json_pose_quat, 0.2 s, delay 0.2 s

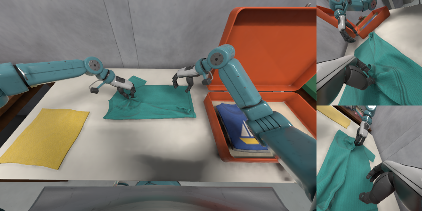R 564 -119 102, 0 0 -100, 58 82 0, 45, tips 14 17 124, 22 77 126, 4 77 125. L 554 163 42, 2 0 -100, -17 99 0, 0, tips 17 -43 123, 21 -58 126, 2 -49 122. Base. Head 0 54. Camera 174 0 493, 58 0 -81, 0 -100 0
{"right": {"position": [0.564, -0.119, 0.102], "rotation": [0.000, -0.303, -0.953, 0.002], "gripper": 0.045, "thumb": [0.014, 0.017, 0.124], "index": [0.022, 0.077, 0.126], "middle": [0.004, 0.077, 0.125]}, "left": {"position": [0.554, 0.163, 0.042], "rotation": [0.008, -0.086, 0.996, -0.001], "gripper": 0.000, "thumb": [0.017, -0.043, 0.123], "index": [0.021, -0.058, 0.126], "middle": [0.002, -0.049, 0.122]}, "base": [0.000, 0.000, 0.000], "head": [0.001, 0.951]}

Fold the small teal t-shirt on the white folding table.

{"right": {"thumb": [0.015, 0.017, 0.124], "index": [0.021, 0.076, 0.126]}, "left": {"position": [0.574, 0.166, 0.041], "rotation": [-0.077, -0.086, 0.993, 0.009], "thumb": [0.021, -0.080, 0.101], "index": [0.019, -0.027, 0.110], "middle": [0.004, -0.042, 0.118]}, "head": [-0.001, 0.950]}
